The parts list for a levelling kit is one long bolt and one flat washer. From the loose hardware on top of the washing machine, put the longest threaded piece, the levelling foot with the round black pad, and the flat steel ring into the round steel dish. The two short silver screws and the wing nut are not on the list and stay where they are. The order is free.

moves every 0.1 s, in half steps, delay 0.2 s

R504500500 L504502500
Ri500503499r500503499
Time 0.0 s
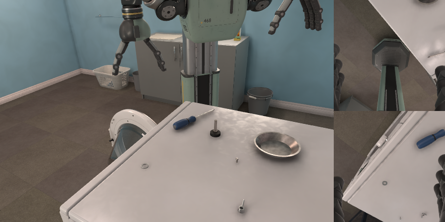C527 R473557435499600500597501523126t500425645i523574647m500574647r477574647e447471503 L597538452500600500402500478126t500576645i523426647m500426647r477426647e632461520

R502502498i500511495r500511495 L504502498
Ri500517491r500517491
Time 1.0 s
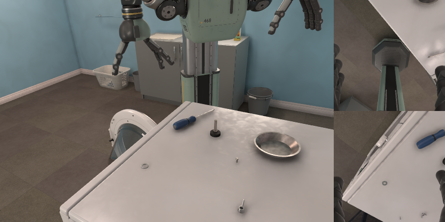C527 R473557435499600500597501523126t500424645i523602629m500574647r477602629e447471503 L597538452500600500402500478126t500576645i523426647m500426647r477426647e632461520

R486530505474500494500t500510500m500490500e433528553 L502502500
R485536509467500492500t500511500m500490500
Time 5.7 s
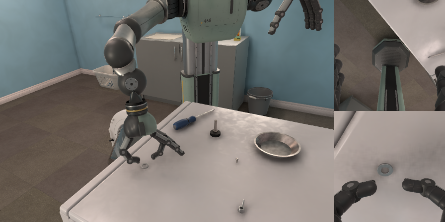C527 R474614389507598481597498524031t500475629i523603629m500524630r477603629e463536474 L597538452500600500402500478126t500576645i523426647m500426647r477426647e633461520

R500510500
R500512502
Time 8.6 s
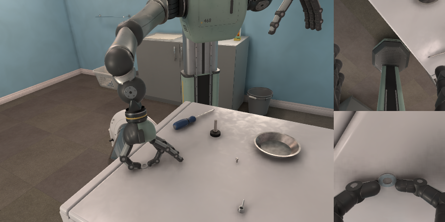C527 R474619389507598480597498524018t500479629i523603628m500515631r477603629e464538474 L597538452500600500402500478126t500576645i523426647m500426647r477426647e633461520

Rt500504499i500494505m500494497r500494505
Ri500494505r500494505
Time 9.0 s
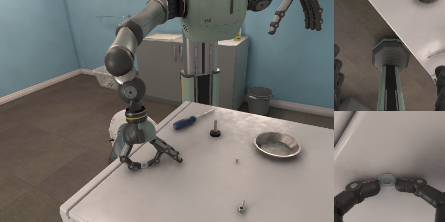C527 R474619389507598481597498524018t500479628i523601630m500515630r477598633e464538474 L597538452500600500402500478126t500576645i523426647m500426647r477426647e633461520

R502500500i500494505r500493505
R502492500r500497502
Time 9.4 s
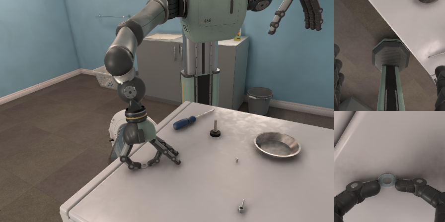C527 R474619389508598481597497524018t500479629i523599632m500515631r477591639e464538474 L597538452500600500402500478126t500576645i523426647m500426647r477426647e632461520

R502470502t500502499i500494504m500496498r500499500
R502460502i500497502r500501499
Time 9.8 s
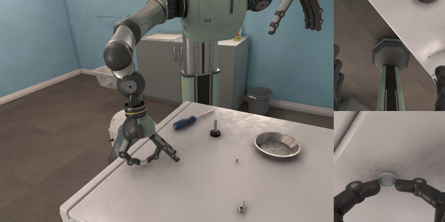C527 R473613389507598480597498524018t500479629i523592638m500514631r477590639e462536474 L597538452500600500402500478126t500576645i523426647m500426647r477426647e633461520

R502498502
hold
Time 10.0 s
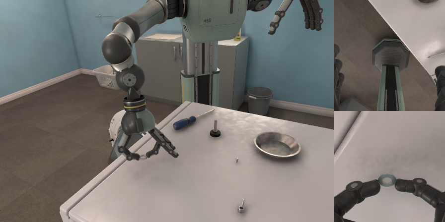C527 R474610389507598480597498524018t500479629i523592637m500514631r477590640e462535474 L597538452500600500402500478126t500576645i523426647m500426647r477426647e633461520

hold
R522494505
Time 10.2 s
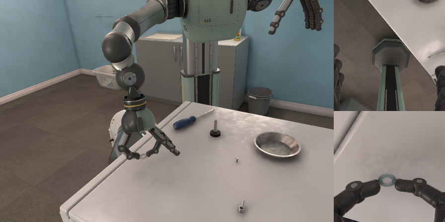C527 R474610389507598480597498524018t500479629i523591638m500514631r477593637e462535474 L597538452500600500402500478126t500576645i523426647m500426647r477426647e633461520

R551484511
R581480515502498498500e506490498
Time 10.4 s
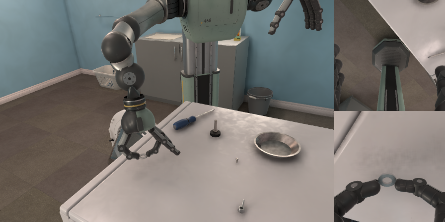C527 R474610389507598480597498524018t500479629i523591638m500514631r477594637e462535474 L597538451500600500402500478126t500576645i523426647m500426647r477426647e633461520

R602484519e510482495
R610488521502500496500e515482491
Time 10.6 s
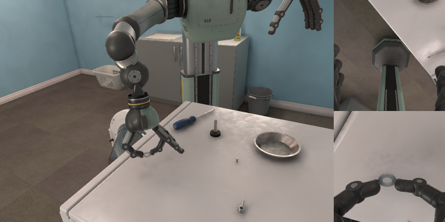C527 R480608390507598480597498524018t500479629i523591638m500514631r477594637e463534474 L597538451500600500402500478126t500576645i523426647m500426647r477426647e633461520

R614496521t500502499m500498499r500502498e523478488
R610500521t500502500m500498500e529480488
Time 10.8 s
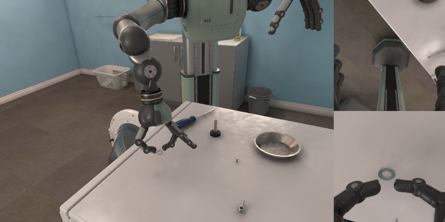C527 R492606392508598481597497524013t500481628i523591638m500512629r477594637e465532473 L597538452500600500402500478126t500576645i523426647m500426647r477426647e633461520

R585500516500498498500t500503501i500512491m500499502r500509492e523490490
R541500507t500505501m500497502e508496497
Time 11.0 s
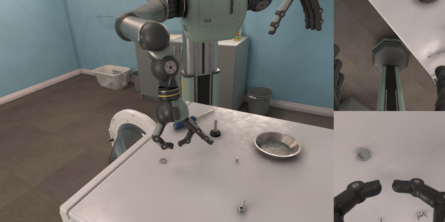C527 R504606394509598481597496524012t500481628i523591638m500511629r477593637e468529471 L597538452500600500402500478126t500576645i523426647m500426647r477426647e632461520

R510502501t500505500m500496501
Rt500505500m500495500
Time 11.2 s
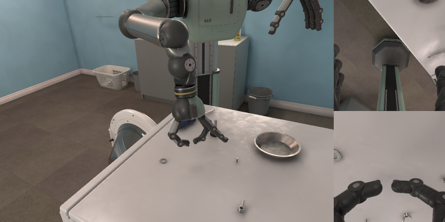C527 R512606396510598481597495525010t500483629i523596635m500510630r477594636e470529470 L597538452500600500402500478126t500576645i523426647m500426647r477426647e632461520

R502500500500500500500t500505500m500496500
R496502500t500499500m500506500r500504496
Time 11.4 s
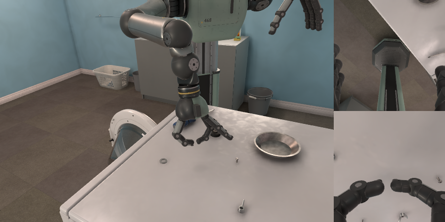C527 R512606396510598481597495525004t500486629i523602630m500508631r477598633e470529470 L597538452500600500402500478126t500576645i523426647m500426647r477426647e632461520

R472510498504500504500t500494500m500511500e494490502
R446518498508500505500t500490500m500514500e496488500
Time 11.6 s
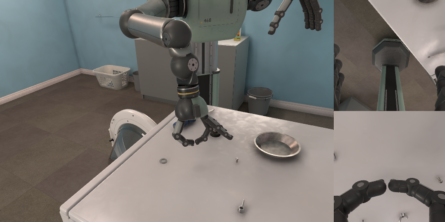C527 R512606395510598481597495525000t500488629i523602629m500505631r477598633e470529471 L597538451500600500402500478126t500576645i523426647m500426647r477426647e633461520

R433518494511502507500t500488501m500513500e504494500
R427522495511502507500t500491500m500509500r500507494e508494495
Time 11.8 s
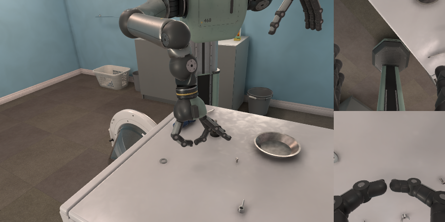C527 R507607395508598483597496524010t500485629i523602629m500512631r477598633e470527470 L597538452500600500402500478126t500576645i523426647m500426647r477426647e633460520

R435520494511500507500e516486497
R448514495508500505500r500504496e519484491
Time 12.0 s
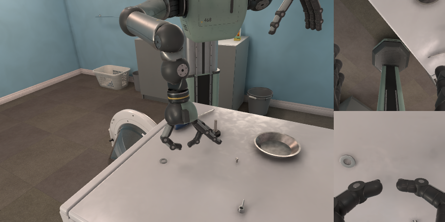C527 R499610395506599487597497524024t500479629i523602629m500520631r477598633e471527470 L597538452500600500402500478126t500576645i523426647m500426647r477426647e633461520

R460508499506502506500e518488493
R470502498e510490495
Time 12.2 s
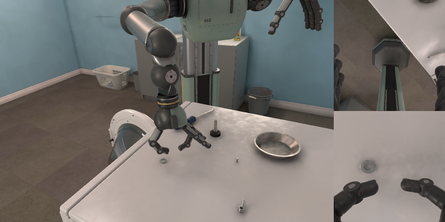C527 R492612395504599491597498524030t500476629i523602629m500523631r477602629e473525469 L597538451500600500402500478126t500576645i523426647m500426647r477426647e632461520

R486502499502500502500r500504497e504498498 Le488502495
Rr500504496
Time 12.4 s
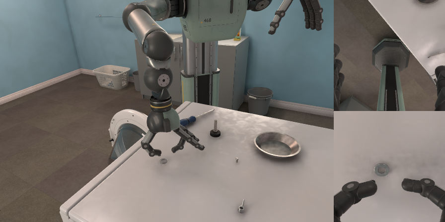C527 R488613394503600493597499523031t500475629i523602629m500523631r477600632e474523469 L597538451500600500402500478126t500576645i523426647m500426647r477426647e633460520

hold
Rr500503497
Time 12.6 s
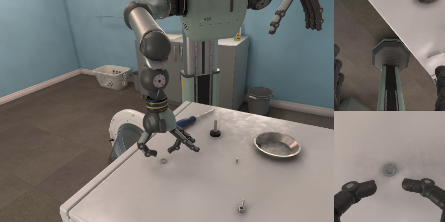C527 R487613394502600493597499523031t500475629i523602629m500523631r477600632e475523469 L597538452500600500402500478126t500576645i523426647m500426647r477426647e633461520

Rr500502498
R504506502
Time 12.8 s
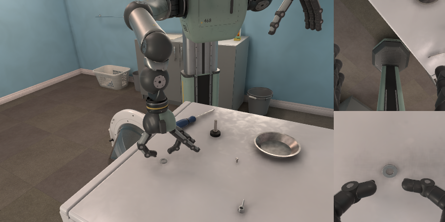C527 R487612394502600493597499523031t500474629i523602629m500523631r477599632e475523469 L597538451500600500402500478126t500576645i523426647m500426647r477426647e633461520

R504510502
R504512504
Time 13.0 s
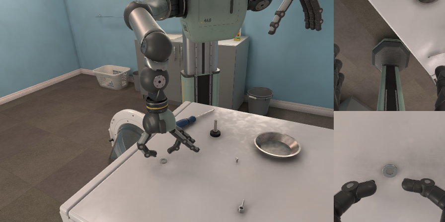C527 R487613394502600493597499523031t500474629i523602629m500523631r477599632e475523469 L597538452500600500402500478126t500576645i523426647m500426647r477426647e633461520

R504512502r500502498
R504512502
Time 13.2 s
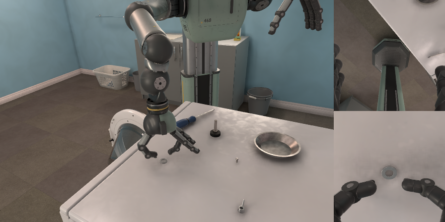C527 R487614394502600494597499523031t500474629i523602629m500523631r477599633e475524469 L597538452500600500402500478126t500576645i523426647m500426647r477426647e633461520

R504510502
R502510502r500505496
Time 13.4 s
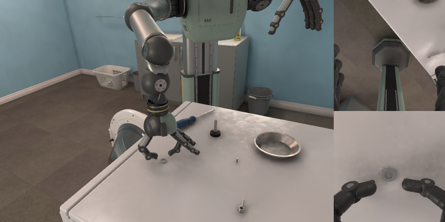C527 R487616394502600494597499523031t500474629i523602629m500523631r477598633e476525468 L597538452500600500402500478126t500576645i523426647m500426647r477426647e633461520

R502510502
R502512502
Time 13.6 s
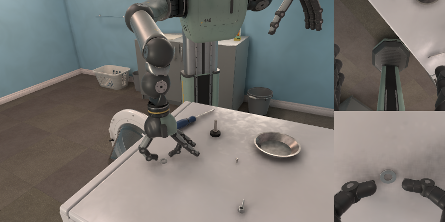C527 R487616394502600494597499523031t500474629i523602629m500523631r477598634e476525468 L597538452500600500402500478126t500576645i523426647m500426647r477426647e633461520

R502512500
R502512500r500502498
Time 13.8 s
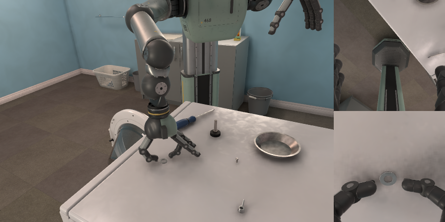C527 R487618395502600494597499523031t500474629i523602629m500523631r477601631e476526468 L597538452500600500402500478126t500576645i523426647m500426647r477426647e633461520

R502510502
R504510502
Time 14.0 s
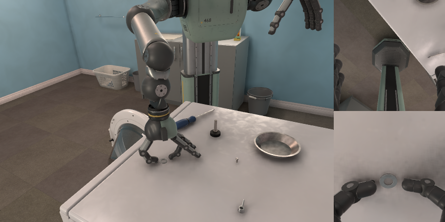C527 R487619394502600494597499523031t500474629i523602629m500523631r477601630e477527468 L597538452500600500402500478126t500576645i523426647m500426647r477426647e633461520

R502500502r500502498
Rr500503497
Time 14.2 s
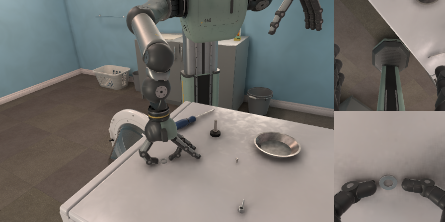C527 R487619394502600493597499523031t500475628i523602629m500523630r477601631e477527468 L597538452500600500402500478126t500576645i523426647m500426647r477426647e633461520

hold
hold
